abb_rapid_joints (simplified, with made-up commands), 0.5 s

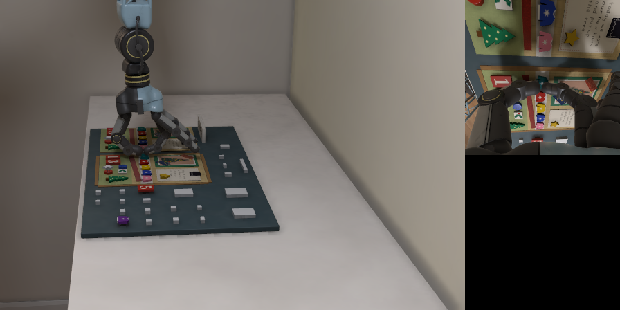R joints -30 77 0 105 27 -5 11, 536 262 878, 7 -1 -100, 99 -13 7, 1, tips 0 -16 158, 30 125 157, 0 9 160, -30 124 157. Torso joints 903. Camera 249 -1532 1542, 26 90 -34, 96 -27 3
MoveAbsJ [-30.4,76.7,-0.2,104.8,26.7,-5.3,10.9], v10, fine, tool0;
g_MoveTo 1.0;
Set_thumb [0.0,-15.8,158.4];
Set_index [30.3,124.6,156.8];
Set_middle [0.0,8.5,160.3];
Set_ring [-30.3,124.4,157.2];
Set_torso [903.3];

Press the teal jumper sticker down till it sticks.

MoveAbsJ [-30.4,77.5,-0.2,104.1,26.7,-5.5,10.9], v20, fine, tool0;
g_MoveTo 0.4;
Set_thumb [0.0,-12.4,157.7];
Set_index [30.3,122.6,158.8];
Set_middle [0.0,6.4,160.4];
Set_ring [-30.3,122.4,159.2];
